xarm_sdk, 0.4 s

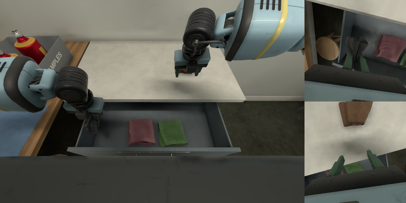R 561 -148 894, 25 -13 -96, -4 -99 13, 69. L 398 244 809, 0 17 -99, 1 -99 -17, 16. Base. Head 0 58. Camera 199 0 1247, 53 0 -85, 0 -100 0
right.set_servo_cartesian([560.8, -147.6, 894.2, 172.5, -14.7, -0.5])
right.set_gripper_position(534)
left.set_servo_cartesian([397.9, 244.2, 809.3, -170.1, 0.0, 0.4])
left.set_gripper_position(123)
base.move(0.0, 0.0, 0.0)
head.move(-0.1, 58.0)

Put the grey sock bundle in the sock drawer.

left.set_servo_cartesian([398.7, 254.0, 783.2, -167.8, 0.0, 0.7])
left.set_gripper_position(64)
base.move(0.0, 0.1, 0.0)
head.move(-0.1, 57.9)
